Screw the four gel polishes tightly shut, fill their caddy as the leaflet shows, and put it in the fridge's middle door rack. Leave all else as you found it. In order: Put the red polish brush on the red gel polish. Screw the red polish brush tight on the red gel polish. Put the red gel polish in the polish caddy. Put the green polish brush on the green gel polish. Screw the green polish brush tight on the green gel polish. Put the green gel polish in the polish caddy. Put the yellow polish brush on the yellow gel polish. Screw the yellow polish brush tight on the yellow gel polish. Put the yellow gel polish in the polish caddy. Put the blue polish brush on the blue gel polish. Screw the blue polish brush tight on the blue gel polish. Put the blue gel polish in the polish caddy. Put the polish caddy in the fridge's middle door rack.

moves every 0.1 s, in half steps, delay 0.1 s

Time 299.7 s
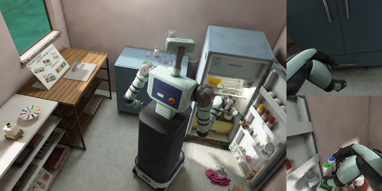C542 R696798526584555502515482403039t513513605i520565605m505564605e615808493 L503894639547588508524496403037t513486604i517436605m504436605e474799569

B501499498
hold
B501499499
B505495491
B514487475
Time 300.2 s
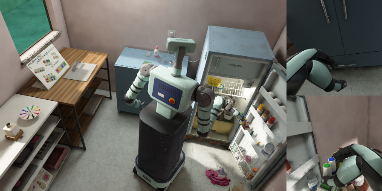C542 R696797525584555502514482403039t513513605i520565605m505564605e616808493 L505894640547588507523496403037t513486604i517436605m504436605e475799570

B523480459
Rt501521496 B527476452
B525477457
B517484470
hold
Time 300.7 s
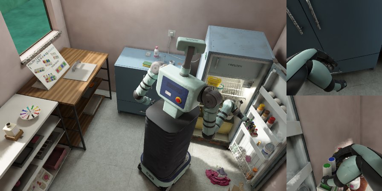C542 R710798507583555490500482402039t513513605i520565605m505564605e625808486 L536894648547588500509496401037t513486604i517436605m504436605e496799582

hold
hold
hold
hold
hold
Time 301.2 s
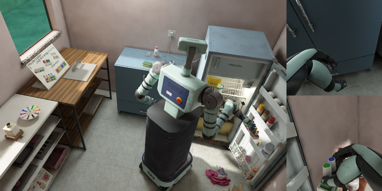C542 R709797504583555488498482402039t513513605i520565605m505564605e625808485 L539894648548588500507496400037t513486604i517436605m504436605e499799584

hold
hold
hold
hold
hold
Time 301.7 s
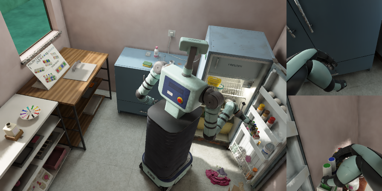C542 R710797504583555488498482402039t513513605i520565605m505564605e626808485 L540894648547588500507496400037t513486604i517436605m504436605e499799584

hold
hold
hold
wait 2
Rt500521496
hold
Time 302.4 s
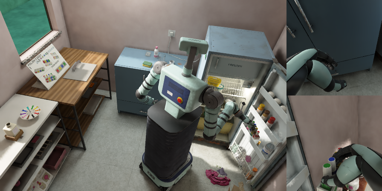C542 R710798504583555488498482402039t513513605i520565605m505564605e626808485 L540894649547588500507496400037t513486604i517436605m504436605e499799584

hold
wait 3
Rt502521496
hold
hold
hold
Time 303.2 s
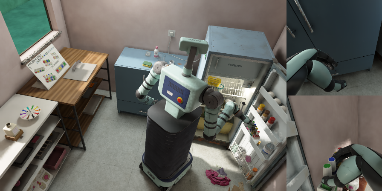C542 R710798504583555488498482402039t512513605i520565605m505564605e626808485 L540894649547588500507496400037t513486604i517436605m504436605e499799584

Rt501521495
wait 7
Rt502521496
hold
hold
Rt501521496
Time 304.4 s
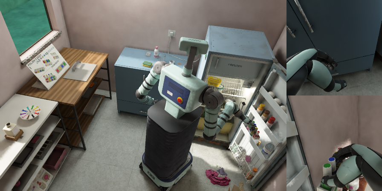C542 R710798504583555488498482402039t513513604i520565605m505564605e626808485 L540894649547588500507496400037t513486604i517436605m504436605e499799584

hold
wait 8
R531502501500496500500
R563508503500490500500
R588514505498486499500
R600516503497484501500
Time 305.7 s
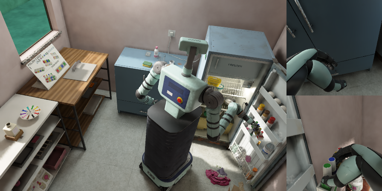C542 R720799505583555492503481402039t513513605i520565605m505563605e632806483 L540894649547588500507496400037t513486604i517436605m504436605e499799584

R584510502499486502500
R558504502500490500500
R531500501
hold
R497496501500498500500
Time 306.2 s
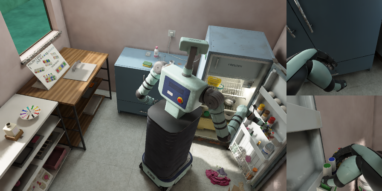C542 R737802505584555498511480403039t513513605i520565605m505563605e648800478 L540894649547588500507496400037t513486604i517436605m504436605e499799584

hold
hold
hold
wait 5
Rm501490497
hold
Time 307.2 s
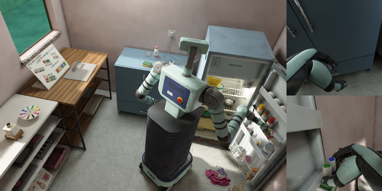C542 R737802505584555499512480403039t513513605i520565605m505563605e648800477 L540894648547588500507496400037t513486604i517436605m504436605e499799584

hold
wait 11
Rt502521496
hold
hold
hold
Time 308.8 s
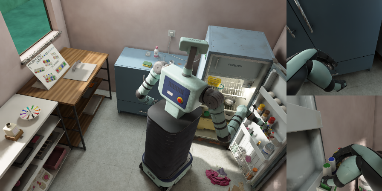C542 R737803505584555499512480403039t513513605i520565605m506563605e648800477 L540894648547588500507496400037t513486604i517436605m504436605e499799584

R521498504m499491497
R544500510
R553500513500502500500
R556500513
R550498511
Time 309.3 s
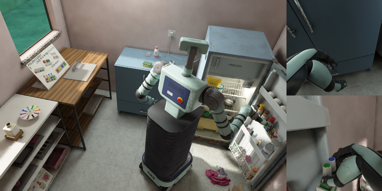C542 R747803508584555498511480403039t514513605i520565605m505563605e654798481 L540894648547588500507496400037t513486604i517436605m504436605e499799584

R541496507
R536496504
R536498504t501521496
R531502504
R527508503501500503500
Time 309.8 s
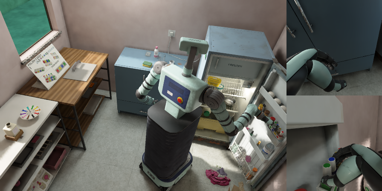C542 R760805510584555498511480403039t514513605i520565605m505563605e663794488 L540894649547588500507496400037t513486604i517436605m504436605e499799584

R518516502501500506500
R510520499501500506500t500521496
R506520499501500506500e508494503
R506520499502498508500
R506520499502498508500
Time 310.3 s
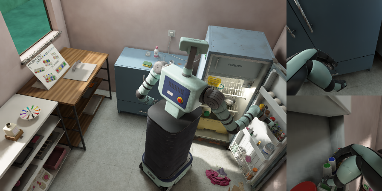C542 R763811510581559499511482402039t513513605i520565605m505563605e666793490 L540894649547588500507496400037t513486604i517436605m504436605e499799584

R506518499502500508500
R503508499
hold
hold
hold
hold
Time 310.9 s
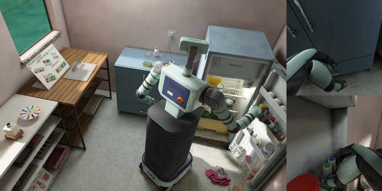C542 R765815510578563500513484402039t513513605i520565605m505563605e667792491 L540894649547588500507496400037t513486604i517436605m504436605e499799584

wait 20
R496498499m501491498
R497502501
R498504499
R498506499t501521495
R498506499
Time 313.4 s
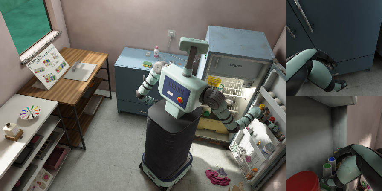C542 R765817510578563500513484402039t513513605i520565605m506564605e666793492 L540894649547588500507496400037t513486604i517436605m504436605e499799584

R497504501t502521495
R496506499
R497508498
R498496499
hold
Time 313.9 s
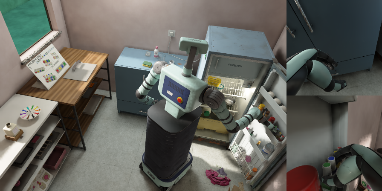C542 R764818510578563500513483402039t514514604i521566605m506564605e666793492 L540894649547588500507496400037t513486604i517436605m504436605e499799584

hold
Rt501520496m499490497
hold
hold
hold
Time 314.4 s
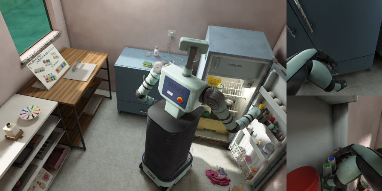C542 R765818510578563499513484402039t513513604i520566605m506564605e666793492 L540894649547588500507496400037t513486604i517436605m504436605e499799584

hold
hold
hold
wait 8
Rt501517497i499491499m500492498
R498498499499500497500t500506500i499497500m500497500
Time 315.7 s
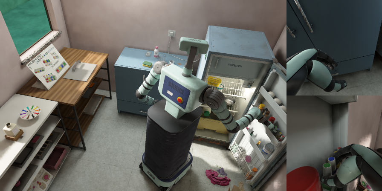C542 R765818510578563500513484402039t513513604i520566605m506564605e666793492 L540894649547588500507496400037t513486604i517436605m504436605e499799584

Rt500499500i500501500m500501500
R497498501502500501500t500498500i500502500m500502500
R499496502501500503500t500498500i500502500m500502500
R500496500t500498500i500502500m500502500
Rt500495500i500505500m500505500
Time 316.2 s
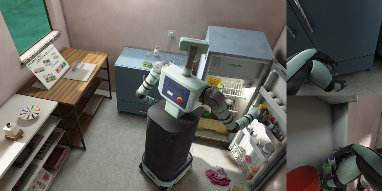C542 R764818510578563499513483402044t513511605i520568605m506566605e666793492 L540894649547588500507496400037t513486604i517436605m504436605e499799584

R498494499i500505500m500506500
R496484499t499497500i500503500m500504500
R494474498t499499500
R489470498i500499500
R485468497
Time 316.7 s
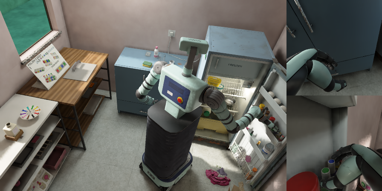C542 R764814510578563499513483402053t513506605i520573605m506572605e666793491 L540894649547588500507496400037t513486604i517436605m504436605e499799584

R473468497
R460470495t500501500
R445474493
R430480490
R412486488
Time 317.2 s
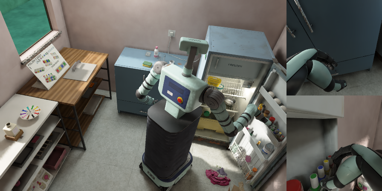C542 R753807509578563500513484402052t513507605i520572605m506572605e661795486 L540894649547588500507496400037t513486604i517436605m504436605e499799584

R403492487e439522462
R402494486e436520466
R408494488e434518474
R426496492e445514486
R449496493
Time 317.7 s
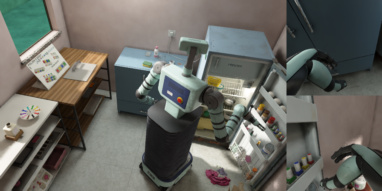C542 R727805506578563500513484402052t513507605i520572605m506572605e644801476 L540894648547588500507496400037t513486604i517436605m504436605e499799584

R474498495
hold
hold
R500498500
hold
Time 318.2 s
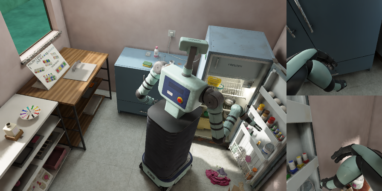C542 R722805505578563499513483402052t513507605i520572605m506572605e639802475 L540894649547588500507496400037t513486604i517436605m504436605e499799584

hold
hold
hold
hold
hold
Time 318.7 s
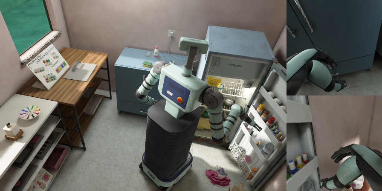C542 R722805505578563499513483402052t513507605i520572605m506572605e638802475 L540894648547588500507496400037t513486604i517436605m504436605e499799584

hold
